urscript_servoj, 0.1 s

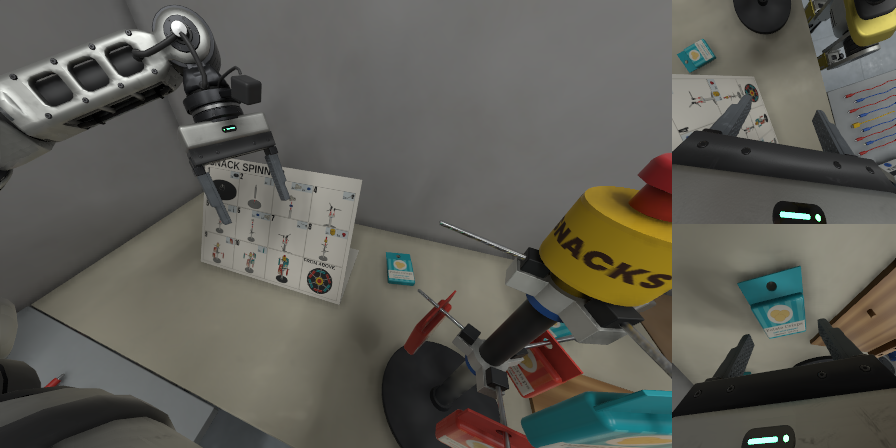R joints 85 40 -116 45 -50 81 53, 508 -331 51, -24 35 -90, -83 -55 0, 90. L joints 102 68 -82 109 -54 100 -72, 347 244 303, -21 -37 -91, -87 50 0, 86. Torso joints 441. Base. Head 20 40. Camera 120 29 503, 72 26 -64, 34 -94 0
servoj([1.4896, 0.6910, -2.0282, 0.7906, -0.8640, 1.4204, 0.9276]) # right
rq_move(46) # right
servoj([1.7843, 1.1884, -1.4272, 1.8950, -0.9451, 1.7507, -1.2498]) # left
rq_move(56) # left
set_torso([0.441])
set_base([0.000, 0.000, 0.0000])
set_head([0.3477, 0.6996])

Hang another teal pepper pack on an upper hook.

servoj([1.4742, 0.6832, -2.0263, 0.7767, -0.8640, 1.4121, 0.9187]) # right
